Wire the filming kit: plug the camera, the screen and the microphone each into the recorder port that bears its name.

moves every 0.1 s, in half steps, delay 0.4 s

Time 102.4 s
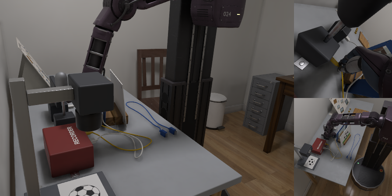C520 R446601459509599505452500588000t512532606i521544606m503540604r489538602l476540592e480497449

R488496489
R487494488
R484494485
R484494485
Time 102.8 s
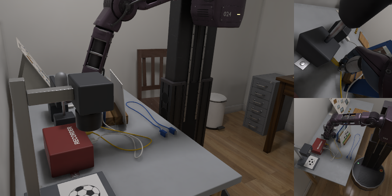C520 R446601459510599506452500588000t511533606i519546607m503539604r489538602l476540592e480498450

R483494483
R485496486m501496498
hold
hold
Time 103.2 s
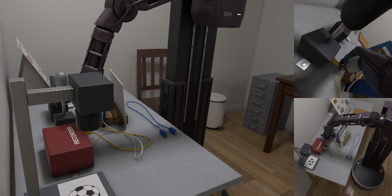C520 R445601458510599506452500588000t511534606i518547607m503539604r489538602l476540592e481499450

R495498494
R500498500
R504500502
R507498502
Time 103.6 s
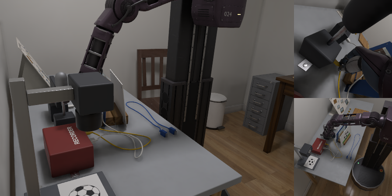C520 R444601457510599506452500588000t510534605i518547607m503540605r489538602l476540592e481499450

R507498502
R506498500
R506498500500500500500
hold
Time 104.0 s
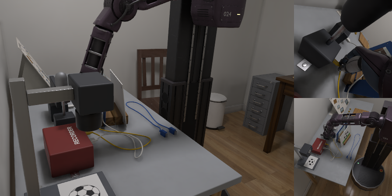C520 R445601458510599506452500588000t511534605i519547607m503540605r489538602l476540592e480498450

hold
Rt503521491i497484493m500498498r500502501l500502500
R503500500t502508496i498494497m500506500r499509501l499507501
Rt502493499i500507500m500513501r500514501l499514501
R504498502t502488499i503510499m500516501r500515500l500519500
